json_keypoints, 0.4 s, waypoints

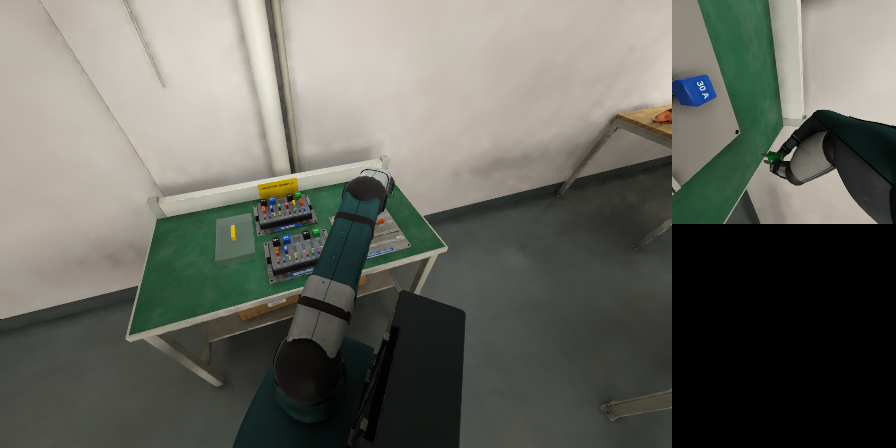R 72 -800 912, -48 -47 -74, 69 -72 0, 0, tips 15 38 124, 16 56 125, 7 44 63. Base. Head -68 46. Camera -29 98 1618, 26 -64 -72, -93 -38 0
{"arm": {"points": [129.9, -744.4, 1001.0, 65.1, -793.0, 911.9, 78.9, -807.5, 912.0], "thumb": [15.4, 37.6, 123.6], "index": [16.3, 55.8, 124.7], "middle": [6.8, 44.3, 63.3]}, "base": [0.0, 0.0, 0.000], "head": [-1.184, 0.804]}

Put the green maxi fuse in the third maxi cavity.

{"arm": {"points": [131.1, -744.2, 1000.9, 66.3, -792.9, 911.8, 80.2, -807.3, 911.8], "thumb": [17.0, 52.7, 118.2], "index": [18.9, 40.3, 118.4], "middle": [6.8, 44.3, 63.1]}, "base": [-62.1, -3.9, 0.128], "head": [-1.182, 0.804]}
